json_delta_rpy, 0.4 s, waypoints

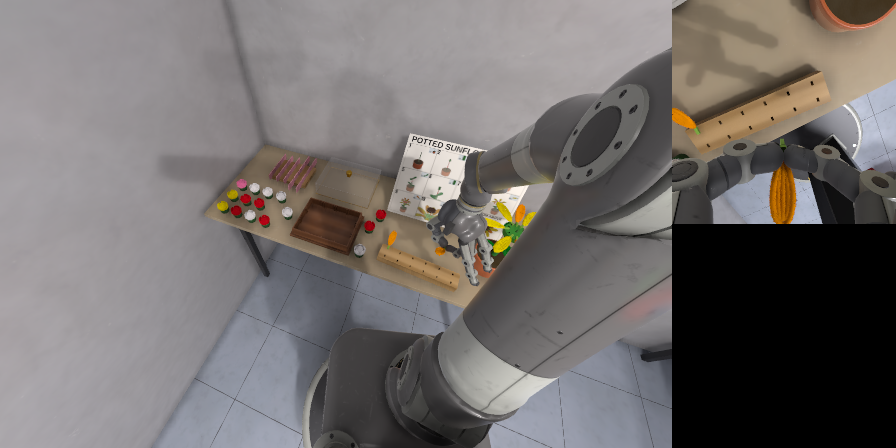R 421 -113 175, -4 -4 -100, -72 -69 5, 0, tips 0 -13 158, 30 111 167, 0 9 160, -30 112 168. Base. Camera 13 164 812, 58 6 -81, 10 -99 0

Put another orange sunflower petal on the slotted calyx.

{"arm": {"position": {"x": 26.8, "y": -125.7, "z": 63.1}, "rotation": {"roll": 0.9, "pitch": 0.1, "yaw": -20.1}, "thumb": {"thumb_x": 0.0, "thumb_y": 2.5, "thumb_z": -1.7}, "index": {"index_x": 0.0, "index_y": 0.8, "index_z": 0.0}, "middle": {"middle_x": 0.0, "middle_y": -3.4, "middle_z": -1.7}, "ring": {"ring_x": 0.0, "ring_y": 3.9, "ring_z": -2.7}}}
